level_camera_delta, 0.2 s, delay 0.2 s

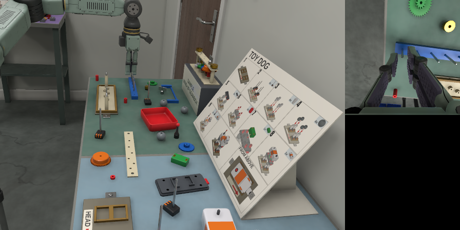R -132 442 1221, 0 100 1, 31 1 -95, 18. Base. Camera 497, 5 46 89, 100 -10 0

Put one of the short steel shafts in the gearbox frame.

R500505500500500500482
